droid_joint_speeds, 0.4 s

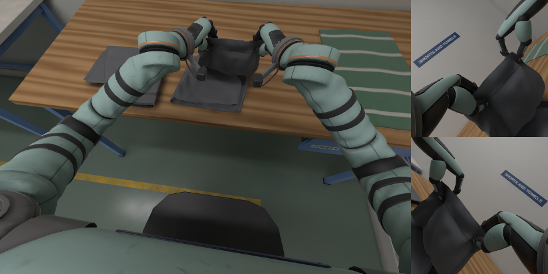R joints 49 32 -29 119 34 -81 63, 580 -64 985, 53 20 -82, 77 28 57, 0, tips 13 38 102, 19 47 106, 3 45 104. L joints 49 34 -30 118 35 -77 61, 585 64 985, 53 -22 -82, -76 30 -57, 1, tips 16 -36 103, 19 -50 106, 4 -49 105. Torso joints 203. Base. Head 8 55. Camera 156 10 1301, 41 8 -91, 14 -99 -3

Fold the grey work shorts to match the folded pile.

[0.00, 0.00, 0.00, -0.02, 0.00, 0.02, -0.01, 1.00, 0.000, 0.000, 0.000, 0.000, 0.000, 0.000, 0.000, 0.000, 0.000, 0.00, 0.00, 0.00, -0.02, 0.00, 0.01, -0.01, 1.00, 0.000, 0.000, 0.000, 0.000, 0.000, 0.000, 0.000, 0.000, 0.000, 0.000, 0.000, 0.000, 0.000, 0.00, 0.00]
